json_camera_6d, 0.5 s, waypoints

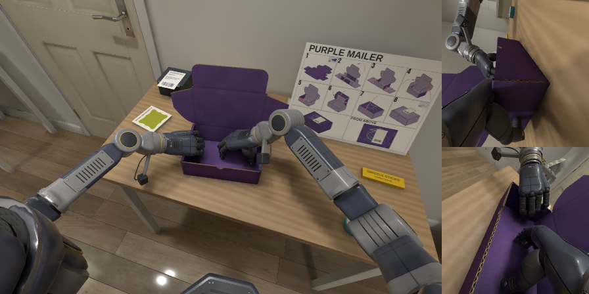R 51 43 717, 0 61 80, -93 -28 21, 78, tips 14 0 124, 20 92 125, 4 94 124, -12 94 122, -28 95 107. L -88 1 735, 26 -5 97, -97 -6 25, 8, tips 15 -24 108, 22 -48 107, 5 -45 114, -10 -46 111, -28 -57 109. Base. Head 12 52. Camera 1386, 0 -62 -79
{"right": {"position": [0.051, 0.043, 0.717], "rotation": [-0.355, 0.743, -0.568, -0.935, -0.284, 0.213], "gripper": 0.078, "thumb": [0.014, 0.000, 0.124], "index": [0.020, 0.092, 0.125], "middle": [0.004, 0.094, 0.124], "ring": [-0.012, 0.094, 0.122], "little": [-0.028, 0.095, 0.107]}, "left": {"position": [-0.088, 0.001, 0.735], "rotation": [-0.045, 0.997, 0.065, -0.966, -0.060, 0.252], "gripper": 0.008, "thumb": [0.015, -0.024, 0.108], "index": [0.022, -0.048, 0.107], "middle": [0.005, -0.045, 0.114], "ring": [-0.010, -0.046, 0.111], "little": [-0.028, -0.057, 0.109]}, "base": [0.000, 0.000, 0.000], "head": [0.210, 0.906]}

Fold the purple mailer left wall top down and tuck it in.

{"right": {"position": [0.052, 0.050, 0.724], "rotation": [-0.351, 0.738, -0.576, -0.936, -0.276, 0.218], "gripper": 0.075, "thumb": [0.015, 0.002, 0.125], "index": [0.021, 0.093, 0.126], "middle": [0.004, 0.092, 0.125], "ring": [-0.012, 0.094, 0.122], "little": [-0.028, 0.095, 0.107]}, "left": {"position": [-0.086, 0.014, 0.756], "rotation": [-0.042, 0.996, 0.081, -0.990, -0.053, 0.131], "gripper": 0.000, "thumb": [0.017, -0.027, 0.106], "index": [0.021, -0.047, 0.106], "middle": [0.005, -0.039, 0.108], "ring": [-0.011, -0.040, 0.107], "little": [-0.027, -0.057, 0.109]}, "base": [0.000, 0.000, 0.000], "head": [0.209, 0.906]}
